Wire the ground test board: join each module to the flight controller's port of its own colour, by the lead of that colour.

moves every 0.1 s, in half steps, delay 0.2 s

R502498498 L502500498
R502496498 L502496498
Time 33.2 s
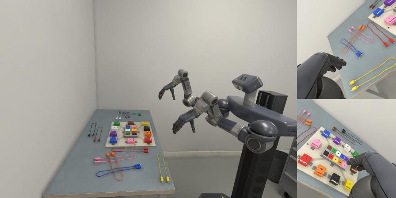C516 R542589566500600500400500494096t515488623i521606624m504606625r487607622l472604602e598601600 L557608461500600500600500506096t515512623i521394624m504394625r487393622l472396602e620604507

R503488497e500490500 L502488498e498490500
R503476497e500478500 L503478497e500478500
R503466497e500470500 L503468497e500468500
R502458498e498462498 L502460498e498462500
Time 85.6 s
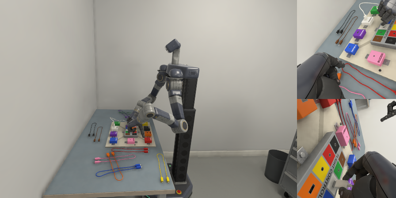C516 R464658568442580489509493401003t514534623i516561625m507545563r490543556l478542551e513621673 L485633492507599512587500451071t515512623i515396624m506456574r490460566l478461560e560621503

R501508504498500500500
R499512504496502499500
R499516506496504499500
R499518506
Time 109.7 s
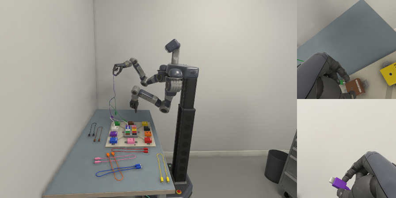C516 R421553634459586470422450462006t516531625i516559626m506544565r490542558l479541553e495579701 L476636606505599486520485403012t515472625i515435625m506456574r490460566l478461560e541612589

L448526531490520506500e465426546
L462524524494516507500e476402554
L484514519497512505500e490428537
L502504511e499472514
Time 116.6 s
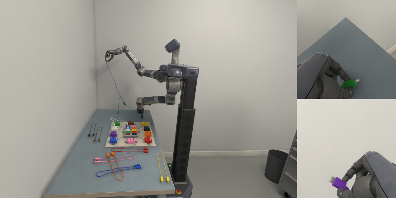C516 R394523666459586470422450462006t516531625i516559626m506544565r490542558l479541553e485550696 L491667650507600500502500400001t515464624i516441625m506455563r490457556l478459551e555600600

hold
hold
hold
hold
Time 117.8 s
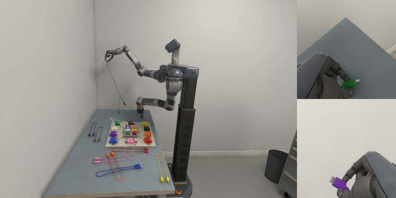C516 R394523666459586470422450462006t516531625i516559626m506544565r490542558l479541553e485550696 L491666650507600500502499400001t515464624i516441625m506455563r490457556l478459551e553610592

R494494517500508500500 L526498493
R494492519500508500500 L530498494500502502500
R491492521500510502500e503490503 L530498492500502502500
R491492523502512502500e507488506 L532498493502502502500
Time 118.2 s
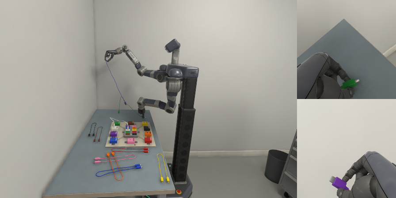C516 R393523669458586472421450465006t516531625i516559626m506544565r490542558l479541553e485549696 L495666649506600500502500400001t515464624i516441625m506455563r490457556l478459551e555615586

R491492523502512500500 L532498493501502504500
R491492523500510500500 L532498493
R489492522500510500500 L534500493500500502500
R489492524500510500500e490496488 L534500493500502502500
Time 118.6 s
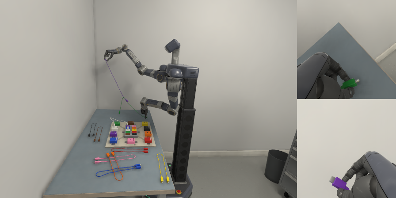C516 R390522675456586476418450472006t516531625i516559626m506544565r490542558l479541553e486547697 L501666648503600500500500400001t515464624i516441625m506455563r490457556l478459551e561617582

R491492523500510500500e485502484 L532498493500502502500e513514470
R491494523502510500500e487502485 L532498493500502502500e505520460
R491494521502510500500e488498487 L530498492500502502500e504518464
R492494519500510502500e492496492 L528498494500502502500
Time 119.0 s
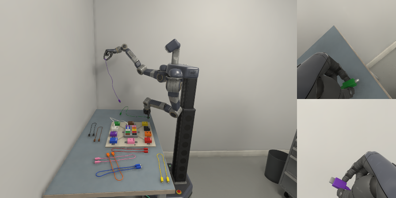C516 R387520680454586478416450478006t516531625i516559626m506544565r490542558l479541553e484546695 L507666647502600500500500400001t515464624i516441625m506455563r490457556l478459551e565620576

R495494511500508502500e493496494 L519498496
hold
hold
hold
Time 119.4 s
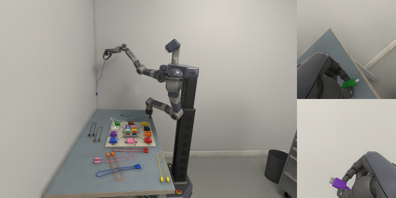C516 R385520685453586482415450483006t516531625i516559626m506544565r490542558l479541553e482545693 L513666646501600500498500400001t515464624i516441625m506455563r490457556l478459551e566623570

hold
L502500498502500502500
L505500497
R505498497
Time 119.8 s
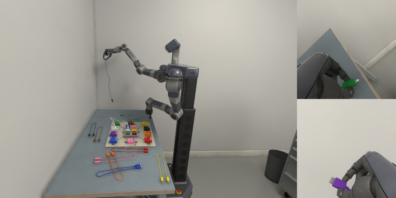C516 R384520685452586482415450483006t516531625i516559626m506544565r490542558l479541553e482545692 L513666646501600500498500400001t515464624i516441625m506455563r490457556l478459551e566623570

hold
hold
hold
Lt502486496
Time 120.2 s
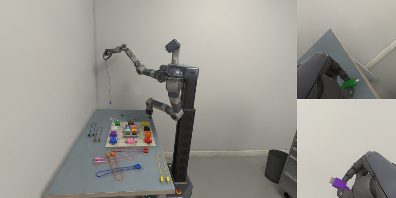C516 R385520685452586482415450484006t516531625i516559626m506544565r490542558l479541553e482546693 L513666646500600500499500400001t515464624i516441625m506455563r490457556l478459551e567623569

hold
hold
hold
hold
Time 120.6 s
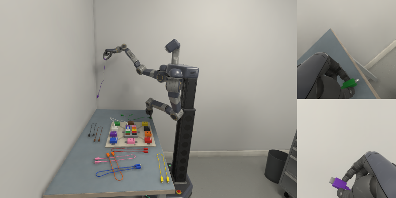C516 R385520685452586482415450484006t516531625i516559626m506544565r490542558l479541553e482546693 L513666646500600500498500400001t515464624i516441625m506455563r490457556l478459551e567623569

hold
hold
hold
hold
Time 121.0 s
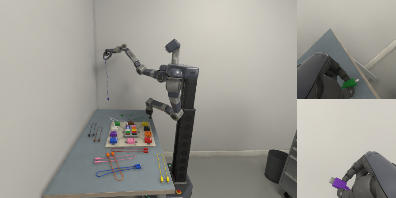C516 R385520685452586482415450483006t516531625i516559626m506544565r490542558l479541553e482546693 L513666646500600500498500400001t515464624i516441625m506455563r490457556l478459551e567623569

hold
hold
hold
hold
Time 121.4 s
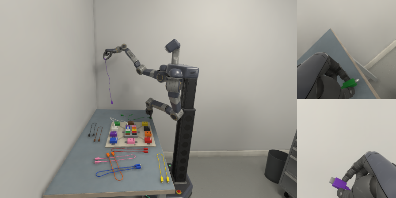C516 R385520685452586482415450483006t516531625i516559626m506544565r490542558l479541553e482546693 L513666646500600500498500400001t515464624i516441625m506455563r490457556l478459551e567623569

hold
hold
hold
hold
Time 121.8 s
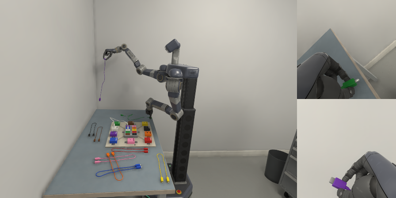C516 R385520685452586482415450483006t516531625i516559626m506544565r490542558l479541553e482546693 L513666646500600500498500400001t515464624i516441625m506455563r490457556l478459551e567623569

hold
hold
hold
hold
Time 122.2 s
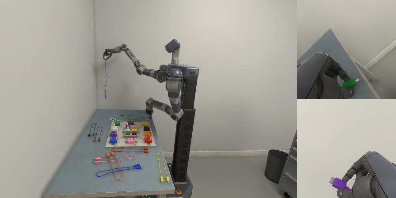C516 R385520685452586482415450483006t516531625i516559626m506544565r490542558l479541553e482546693 L513666646500600500498500400001t515464624i516441625m506455563r490457556l478459551e567623569

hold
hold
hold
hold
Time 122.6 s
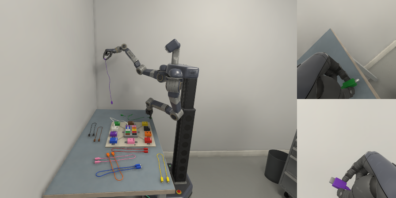C516 R385520685452586482415450483006t516531625i516559626m506544565r490542558l479541553e482546693 L513666646500600500498500400001t515464624i516441625m506455563r490457556l478459551e567623569

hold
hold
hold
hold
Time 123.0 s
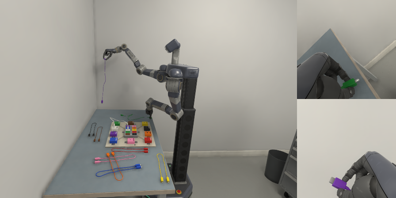C516 R385520685452586482415450483006t516531625i516559626m506544565r490542558l479541553e482546693 L513666646500600500498500400001t515464624i516441625m506455563r490457556l478459551e567623569

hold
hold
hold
Rt502508498
